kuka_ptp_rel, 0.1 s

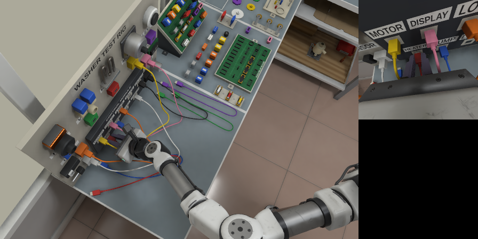R joints -68 91 121 85 -24 -26 93, 887 320 81, 78 21 -59, 27 -96 0, 16. Torso joints 683. Camera 544 465 1095, 21 -34 -92, -72 -69 9

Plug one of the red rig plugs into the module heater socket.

PTP_REL {A1 -0.10, A2 0.04, A3 -0.06, A4 0.17, A5 0.06, A6 -0.08, A7 -0.02}
GRIP(0.0)
